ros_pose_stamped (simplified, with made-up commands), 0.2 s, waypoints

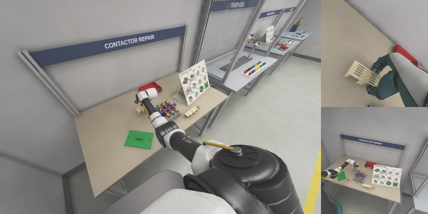R 663 -254 68, 0 0 -100, 100 10 0, 33, tips 15 22 124, 24 70 125, 6 71 125, -10 43 57, -22 41 52. Base. Head -32 46. Camera 62 -46 709, 59 -36 -72, -52 -85 0
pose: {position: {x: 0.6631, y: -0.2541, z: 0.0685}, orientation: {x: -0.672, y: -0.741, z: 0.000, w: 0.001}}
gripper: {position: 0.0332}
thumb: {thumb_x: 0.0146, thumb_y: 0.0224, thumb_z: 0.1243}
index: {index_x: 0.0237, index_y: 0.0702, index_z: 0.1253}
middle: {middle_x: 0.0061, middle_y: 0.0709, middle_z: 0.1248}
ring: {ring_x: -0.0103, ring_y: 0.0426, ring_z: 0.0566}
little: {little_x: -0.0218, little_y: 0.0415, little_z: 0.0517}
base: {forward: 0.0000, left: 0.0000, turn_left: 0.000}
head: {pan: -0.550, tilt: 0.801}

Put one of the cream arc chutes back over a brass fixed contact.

pose: {position: {x: 0.6632, y: -0.2540, z: 0.0698}, orientation: {x: -0.672, y: -0.741, z: 0.000, w: 0.001}}
gripper: {position: 0.0182}
thumb: {thumb_x: 0.0166, thumb_y: 0.0464, thumb_z: 0.1173}
index: {index_x: 0.0227, index_y: 0.0572, index_z: 0.1223}
middle: {middle_x: 0.0061, middle_y: 0.0609, middle_z: 0.1218}
ring: {ring_x: -0.0105, ring_y: 0.0429, ring_z: 0.0564}
little: {little_x: -0.0215, little_y: 0.0416, little_z: 0.0518}
base: {forward: 0.0000, left: -0.0001, turn_left: 0.000}
